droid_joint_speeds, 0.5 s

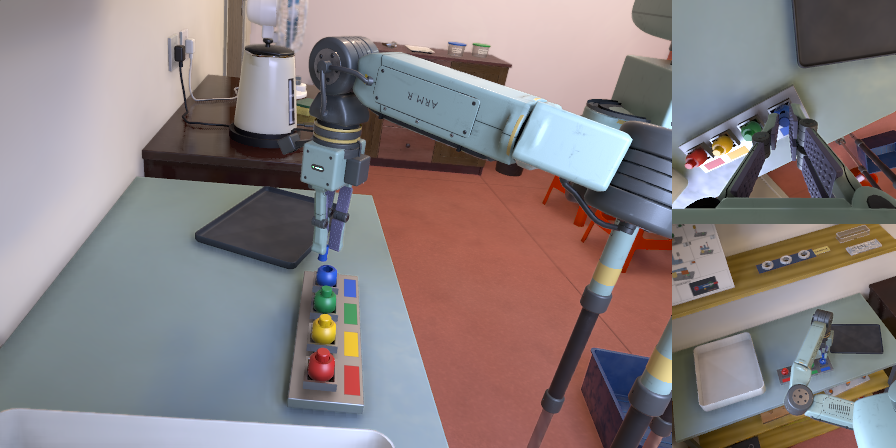R joints -79 105 80 108 73 95 -10, 652 178 92, 0 0 -100, -36 -93 0, 12. Torso joints 559. Camera 579 837 440, 8 -90 -44, -98 -14 11

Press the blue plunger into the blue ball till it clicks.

[-0.05, -0.02, 0.00, 0.05, 0.02, 0.00, 0.09, 1.00, 0.000]
